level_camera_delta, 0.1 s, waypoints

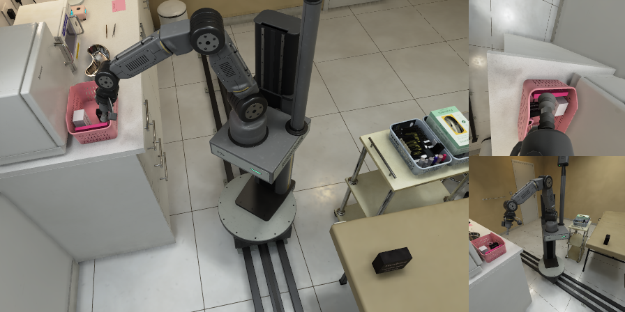R -511 904 863, -39 92 -8, -72 -35 -60, 40. Base. Camera 1999, -4 80 60, 100 5 0

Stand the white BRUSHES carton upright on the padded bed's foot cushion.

R420500590502508498500 B500500500
